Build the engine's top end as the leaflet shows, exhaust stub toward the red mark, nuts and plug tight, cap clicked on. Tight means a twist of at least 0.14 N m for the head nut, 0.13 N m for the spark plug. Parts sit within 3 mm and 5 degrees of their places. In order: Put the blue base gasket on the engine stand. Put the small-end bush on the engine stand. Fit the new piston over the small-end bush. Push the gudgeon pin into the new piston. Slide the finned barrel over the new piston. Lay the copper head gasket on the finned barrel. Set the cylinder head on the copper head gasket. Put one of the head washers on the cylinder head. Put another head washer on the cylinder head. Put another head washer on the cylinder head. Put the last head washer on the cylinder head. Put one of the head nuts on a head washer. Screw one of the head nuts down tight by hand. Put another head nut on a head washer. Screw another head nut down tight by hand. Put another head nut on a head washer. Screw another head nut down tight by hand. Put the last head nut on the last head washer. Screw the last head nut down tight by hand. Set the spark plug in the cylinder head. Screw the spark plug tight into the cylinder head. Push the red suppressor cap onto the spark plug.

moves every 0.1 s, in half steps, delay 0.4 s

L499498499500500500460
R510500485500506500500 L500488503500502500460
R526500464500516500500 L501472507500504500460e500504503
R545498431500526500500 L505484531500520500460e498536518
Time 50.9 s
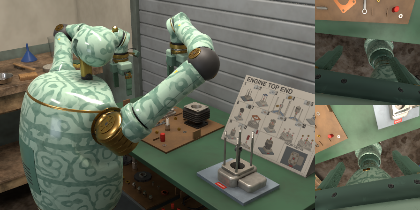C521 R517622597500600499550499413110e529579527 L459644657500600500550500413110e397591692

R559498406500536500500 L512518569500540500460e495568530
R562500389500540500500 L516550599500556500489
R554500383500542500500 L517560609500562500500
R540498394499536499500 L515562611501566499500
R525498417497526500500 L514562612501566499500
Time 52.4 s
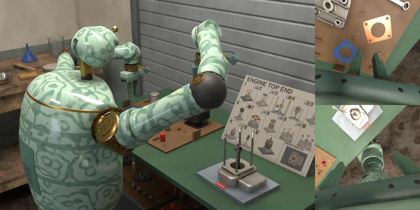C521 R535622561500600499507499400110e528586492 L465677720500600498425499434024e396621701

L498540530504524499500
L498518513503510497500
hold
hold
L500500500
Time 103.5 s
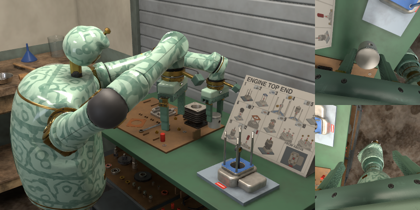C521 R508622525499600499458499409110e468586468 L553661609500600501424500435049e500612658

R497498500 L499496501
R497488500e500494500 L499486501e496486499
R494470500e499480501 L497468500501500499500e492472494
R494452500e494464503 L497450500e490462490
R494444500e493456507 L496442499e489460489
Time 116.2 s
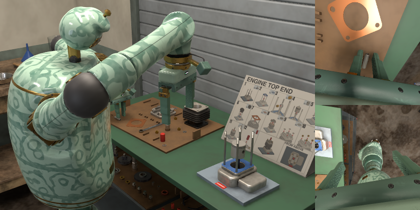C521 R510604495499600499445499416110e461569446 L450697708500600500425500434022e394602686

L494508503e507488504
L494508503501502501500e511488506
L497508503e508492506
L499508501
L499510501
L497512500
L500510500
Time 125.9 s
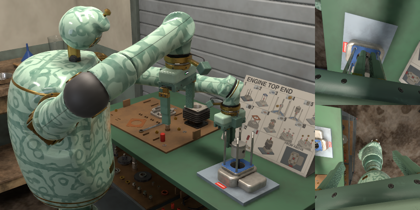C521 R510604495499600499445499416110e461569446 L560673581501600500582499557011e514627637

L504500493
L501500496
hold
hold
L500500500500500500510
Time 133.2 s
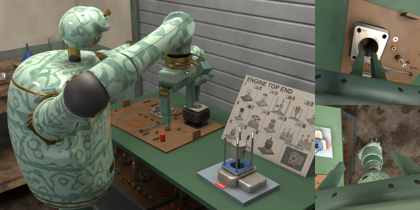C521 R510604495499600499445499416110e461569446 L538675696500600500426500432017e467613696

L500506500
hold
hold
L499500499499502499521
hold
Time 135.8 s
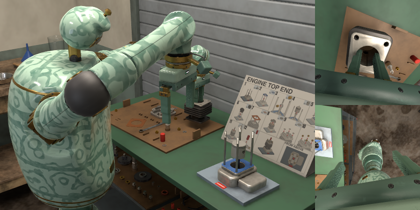C521 R510604496499600499445499416110e461569446 L543669682499600500438500422027e472613694

L524424387499464496500e560466458
L526426386499466496500
L524426387500466497500
L523426389500464497500
L523424386499464496500
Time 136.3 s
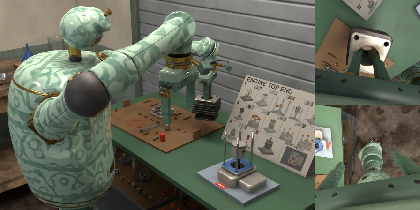C521 R510604496499600499445499416110e461569446 L550653651500600501470501405027e486608686

L521426387499464496500
L521428387499464499500
L521436390499464499500
L521444387500464497500
L521456384500464497500
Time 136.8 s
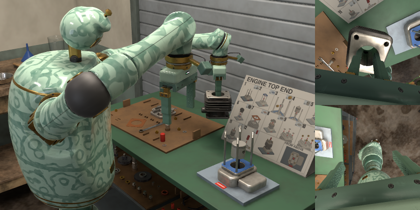C521 R510604496499600499445499416110e461569446 L557640626500600501500501400027e501598670

L522466382500462497500
L522476382499462499500
L520480386499462499500
L517484403499468499500
L512486427501476499500
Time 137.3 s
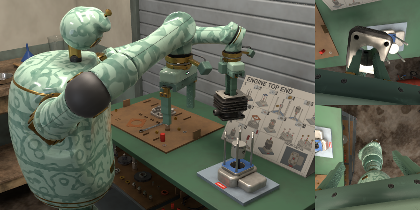C521 R510604496499600499445499416110e461569446 L564631596501600501534501406027e511587644

L505488462501488499500
hold
hold
hold
L496484501
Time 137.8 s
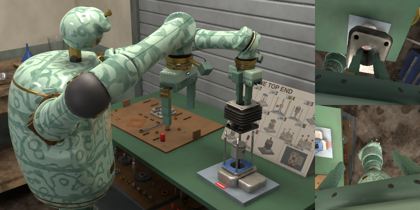C521 R510605495499600499445499416110e461569446 L570630574501600501556500417027e514586620

hold
hold
hold
hold
hold
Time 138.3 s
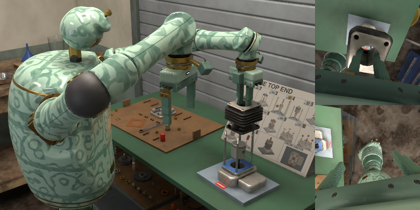C521 R510605495499600499445499416110e461569446 L570630574501600501556500417027e514586620

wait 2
L490484498500498500500
L487484496
L486484494
L485484496
L485484496
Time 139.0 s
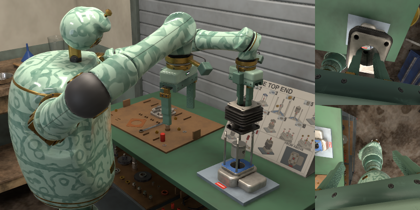C521 R510605495499600499445499416110e461569446 L570630574501600501556500417027e514586620

L485484496
L487488496
L492492497500498500500
L494494500
L494496500
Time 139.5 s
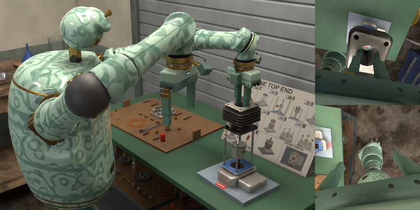C521 R510604495499600499445499416110e461569446 L567630573501600501557500418027e514585621

L496496501
L494496500
L496494501
L494496500
L496496501
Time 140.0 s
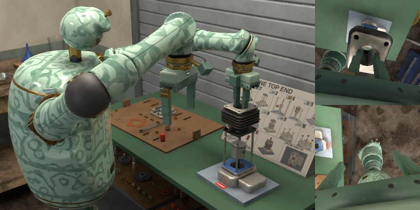C521 R510605495499600499445499416110e461569446 L566633572501600501557501418027e514586622

L494496500
L496496501
L494496500
L496494501
L494494500
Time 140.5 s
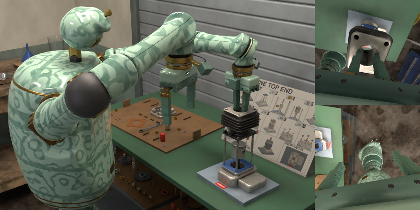C521 R510605495499600499445499416110e461569446 L567635572501600501557501418027e515587622

L496496501
L494496500
L496496501
L494496500
L496496501
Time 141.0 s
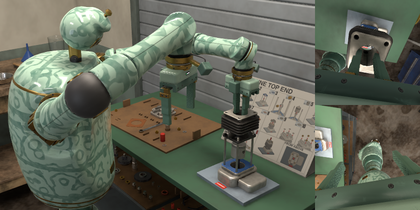C521 R510605495499600499445499416110e461569446 L566638572501600501557500418027e515589623

L496496501
L496494501
L496494501
L496496501
L496496501
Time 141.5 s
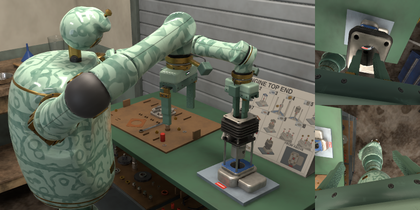C521 R510605495499600499445499416110e461569446 L567642572501600501557501418027e515590624

L497496500
L497496500
L496496501
L496496501
L496496501
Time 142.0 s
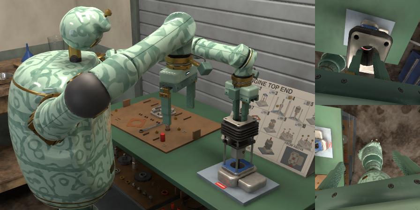C521 R510605495499600499445499416110e461569446 L567644573501600501557500418027e516592624

L496496501
L496496501
L496494501
L496492501
hold
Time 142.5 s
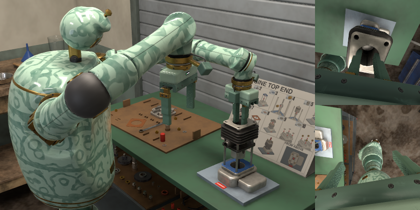C521 R510605495499600499445499416110e461569446 L567647573501600501557500418027e516593624

hold
hold
hold
hold
hold
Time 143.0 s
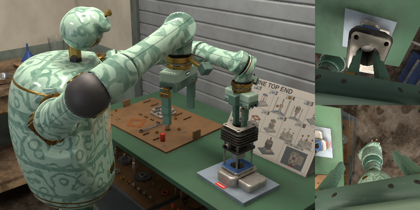C521 R510605495499600499445499416110e461569446 L567649573501600501557500418027e516594625

L497506500
L497528500
L496544501
L496542501
L496532501
L496520501
L496508501
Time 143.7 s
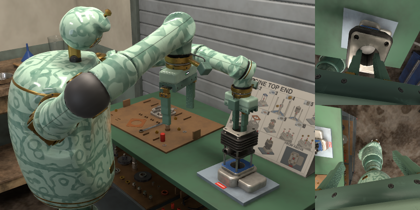C521 R510605495499600499445499416110e461569446 L567656572501600501557500418027e517598625

L496502501
hold
L496488501
hold
hold
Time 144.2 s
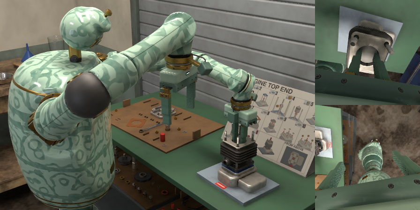C521 R510605495499600499445499416110e461569446 L567665573501600501557500418027e517603625

hold
hold
L497486500499500499492
hold
hold
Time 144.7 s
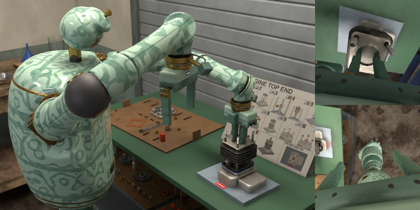C521 R510605495499600499445499416110e461569446 L566665573501600501557501418027e517603625

L497502500501500501500
hold
L499482501
L497454503
L499430501
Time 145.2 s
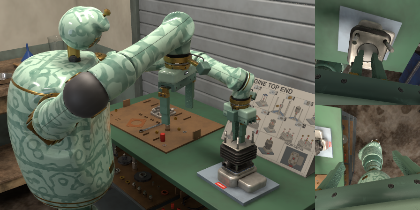C521 R510604495499600499445499416110e461569446 L566663573502600501557500418019e517602626

L497420500
L497438500
L497470500
hold
hold
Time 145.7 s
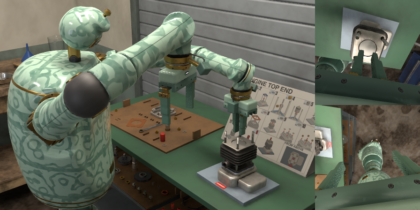C521 R510604495499600499445499416110e461569446 L566651573501600501557500418019e517596625

L500480508500502500505
L497466523500504500500
L492478561500510500500
L487508602500518500500
L481526627500522500500
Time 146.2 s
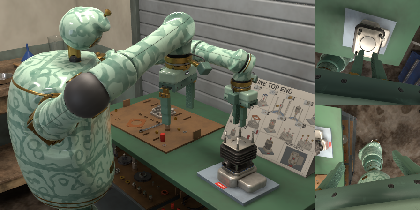C521 R510604495499600499445499416110e461569446 L566645574501600501557500418019e516593625

L475532630500522500500
L466536625499522501500
L454540620500522503500
L450542621501522501500
L449544622501522501500
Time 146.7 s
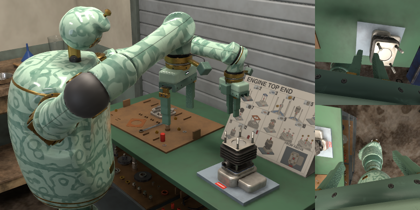C521 R510604496499600499445499416110e461569446 L562648598502600500544499410024e512595650

L447544618501520501500
L442544615501520501500
L433542609501520501500
L425538604501520501500
L414538598500518503500
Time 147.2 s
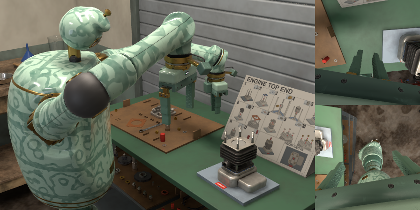C521 R510604496499600499445499416110e461569446 L550659628502600500526500404024e496603677

L408536592499518501500
L405536589500518500500
L404536591501518501500
L400536589501516501500
L401534585501516501500
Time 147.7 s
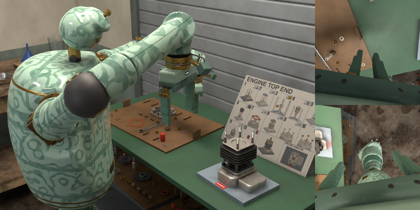C521 R510604495499600499445499416110e461569446 L529669654501600499509499400024e470609695

L397534581501516501500e375496507
L394536578501516501500e371498497
L393538573500514500500e374502485
L396542571500514500500e387506476
L396544571500514500500e394506469
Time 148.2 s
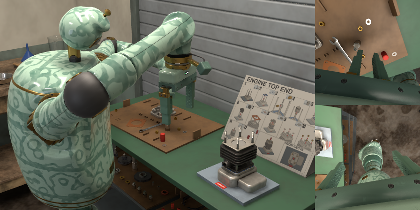C521 R510604495499600499445499416110e461569446 L503678676501600500494500400024e437609702

L400546566501514501500e406508466
L423544550501510501500e431512472
L451542530501506501500
L479526515
hold
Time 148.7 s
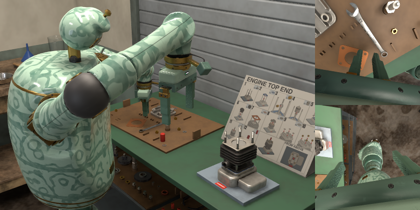C521 R510604495499600499445499416110e461569446 L474691695501600500480500402024e407610695

L499500501500500500500
hold
hold
hold
L500500503
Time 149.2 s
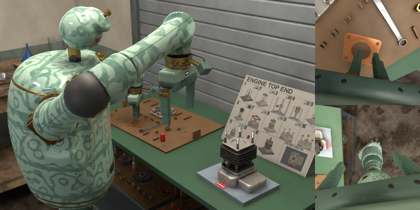C521 R510604495499600499445499416110e461569446 L469695698500600500478500402024e403612693

L498502507500502500500
L498504510
L498504513
L498504513501502499500
L497504511
L498504510
